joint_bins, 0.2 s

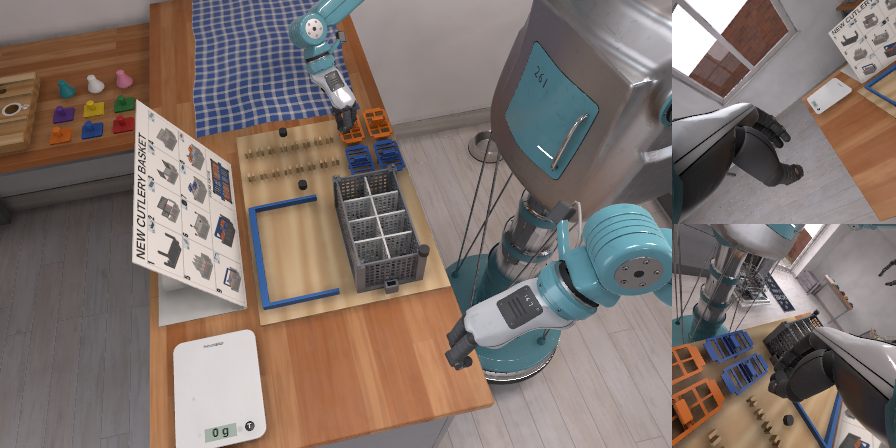R joints 68 54 -79 80 115 -73 -87, 435 -278 149, 1 0 -100, -22 97 0, 14, tips 15 32 125, 21 60 126, 4 62 125. L joints 87 73 -64 105 76 -80 30, 480 390 393, 0 0 -100, -100 1 0, 40, tips 15 -19 124, 21 -74 125, 4 -74 125. Torso joints 497. Base. Camera 706 564 1027, -15 -54 -83, -94 34 -5

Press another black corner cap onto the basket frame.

138 114 115 141 126 117 115 1 128 128 128 128 128 128 128 128 128 128 128 128 128 128 128 128 106 128 128 128 128 128 128 128 128 128 128 128 128 128
